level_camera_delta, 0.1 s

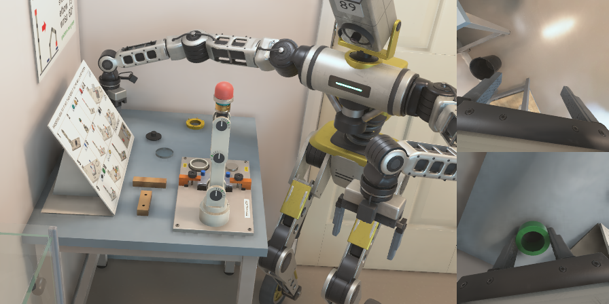R -328 914 1698, 1 100 0, 76 -1 -65, 54. L 336 733 906, 0 100 0, 84 0 -55, 110. Base. Camera 936, 4 51 86, 100 -8 0

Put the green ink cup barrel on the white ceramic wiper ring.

R500497500500500500488 L500497500 B500500500
